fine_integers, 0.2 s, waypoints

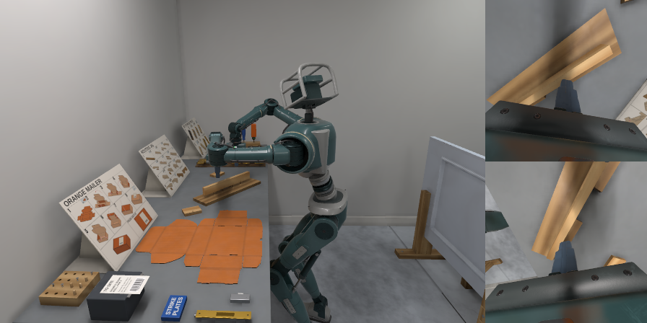R 441 -56 141, 1 -1 -100, 95 33 0, 0. L 489 85 114, 1 0 -100, 94 35 1, 0. Base. Camera -249 1439 656, 38 -88 -29, -92 -39 -3
44096,-5588,14133,18161,25481,-126,0,48902,8482,11373,17819,25804,75,0,0,0,0

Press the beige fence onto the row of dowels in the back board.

43935,-4168,11444,17415,26031,33,0,48899,8496,10646,17394,26090,73,54,-9,12,0
